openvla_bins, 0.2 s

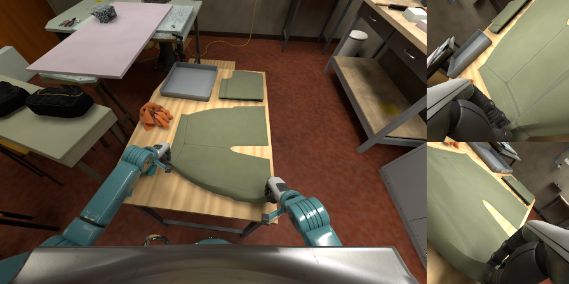R 200 194 610, 0 57 82, 0 -82 57, 0, tips 15 37 124, 21 51 126, 2 50 125. L -200 79 730, 0 58 82, -13 81 -57, 1, tips 15 -33 125, 22 -49 125, 6 -51 125. Base. Head 0 55. Camera 1423, 0 -57 -82

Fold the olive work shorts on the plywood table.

130 107 116 128 129 129 0 128 128 128 128 128 128 128 128 128 129 116 122 128 128 128 0 128 128 128 128 128 128 128 128 128 128 128 128 128 128
